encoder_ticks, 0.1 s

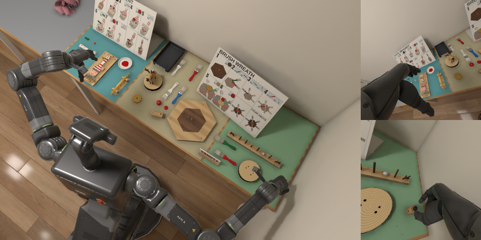R joints 102 112 -87 85 79 -58 17, 302 -752 77, 2 -1 -100, 74 -67 2, 13, tips 15 27 124, 15 66 126, 7 44 74, -10 40 66, -21 39 59. L joints 128 45 -59 107 -89 115 -120, 416 200 372, 0 0 -100, -100 0 0, 96, tips 15 12 123, 21 -106 124, 4 -106 125, -13 -107 122, -28 -104 102. Torso joints 178. Base. Camera -53 -425 1419, 35 14 -93, 37 -93 0
3205,3327,1060,3016,2943,1388,2244,13,15,27,124,15,66,126,7,44,74,-10,40,66,-21,39,59,3500,2565,1378,3269,1035,3359,686,96,15,12,123,21,-106,124,4,-106,125,-13,-107,122,-28,-104,102,178,0,0,2048

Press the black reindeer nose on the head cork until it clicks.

3242,3363,1028,3036,2995,1492,2139,13,15,27,125,15,67,126,6,43,73,-10,40,66,-21,39,60,3500,2564,1378,3269,1035,3359,686,96,15,12,123,21,-106,124,4,-106,125,-13,-107,122,-28,-104,102,178,0,0,2048
